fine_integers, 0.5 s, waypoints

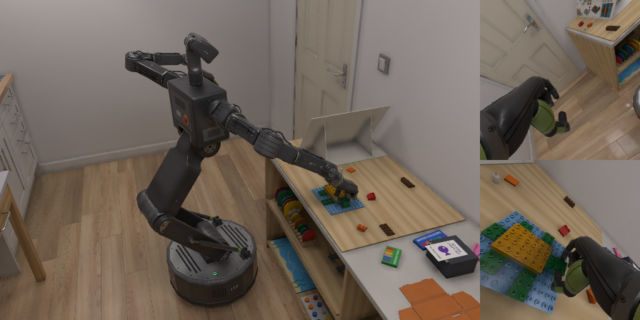R 376 -611 39, 1 -2 -100, 97 -24 1, 16, tips 17 25 106, 17 68 107, 7 45 63, -10 43 56, -22 42 51. L 277 424 231, 1 0 -100, -92 39 -1, 18, tips 17 -24 106, 17 -70 108, 7 -44 74, -10 -40 66, -21 -39 59. Base. Camera -685 -1583 1118, 42 74 -52, 85 -52 -5
37611,-61141,3931,24550,19223,-158,1610,1682,2522,10606,1722,6758,10719,666,4506,6291,-1047,4328,5615,-2230,4173,5104,27716,42407,23120,-17225,26132,-52,1770,1730,-2404,10638,1692,-6964,10802,663,-4384,7399,-969,-4017,6572,-2108,-3914,5938,0,0,0

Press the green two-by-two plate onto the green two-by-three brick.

37556,-60968,2836,24576,19309,-221,128,1715,3717,10163,1959,5331,10143,666,4518,6341,-1072,4279,5651,-2197,4171,5095,27779,42391,23122,-17233,26144,-27,1792,1755,-2429,10696,1688,-6975,10806,661,-4398,7366,-970,-4016,6578,-2083,-3916,5947,8,-2,-1
